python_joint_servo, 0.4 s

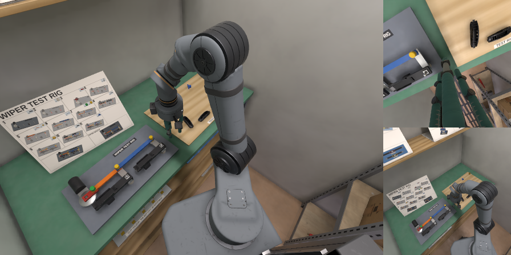R joints 22 -49 12 126 -16 45 -27, 470 60 111, 7 -2 -100, 72 -70 6, 42. Torso joints 746. Camera 10 143 733, 57 -21 -79, -35 -94 0
arm.servo_j([0.390, -0.861, 0.213, 2.204, -0.278, 0.784, -0.477])
arm.gripper.move(0.042)
torso.move(0.746)

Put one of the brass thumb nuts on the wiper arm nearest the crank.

arm.servo_j([0.531, -0.723, 0.295, 2.095, -0.281, 0.768, -0.616])
